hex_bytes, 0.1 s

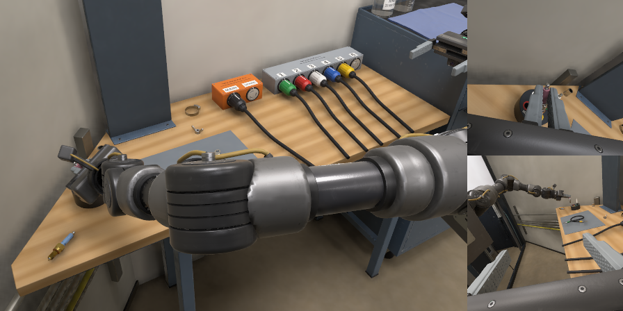R 498 495 984, -82 12 -55, -55 6 83, 110. L -310 607 701, -62 43 66, 57 -34 75, 9. Camera 728, 1 63 78, 100 -2 0

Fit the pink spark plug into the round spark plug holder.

8008008008008008000008148218387FA8978BDFFF
